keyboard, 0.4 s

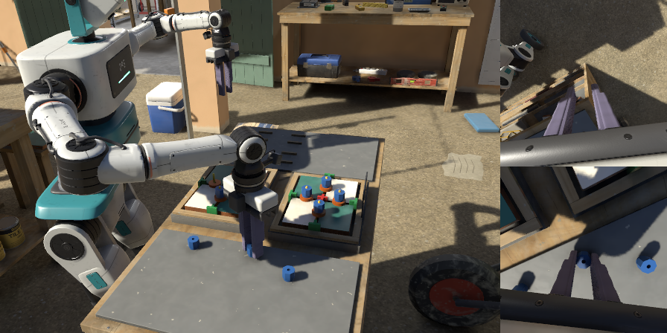R -22 632 767, 0 100 0, 63 0 -78, 24. L -116 533 1563, 0 100 0, 63 0 78, 29. Camera 659, -2 48 88, 100 4 0

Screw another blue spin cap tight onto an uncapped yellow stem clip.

R> r17 w3 q2 x24
